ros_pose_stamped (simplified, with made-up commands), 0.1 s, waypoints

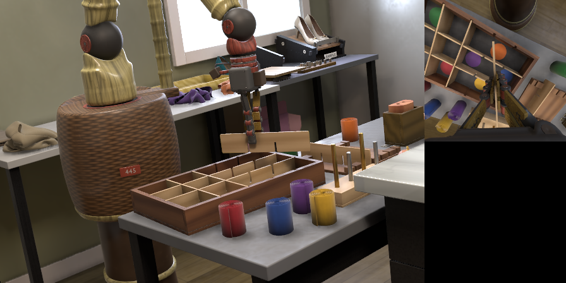R 538 282 130, 0 0 -100, -76 65 0, 3. Camera 2051 -202 498, -95 24 -23, 27 95 -14
pose: {position: {x: 0.5384, y: 0.2816, z: 0.1299}, orientation: {x: 0.420, y: -0.907, z: 0.001, w: 0.001}}
gripper: {position: 0.0028}

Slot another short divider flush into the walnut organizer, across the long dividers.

pose: {position: {x: 0.5409, y: 0.2466, z: 0.1297}, orientation: {x: 0.274, y: -0.962, z: 0.004, w: 0.002}}
gripper: {position: 0.0003}
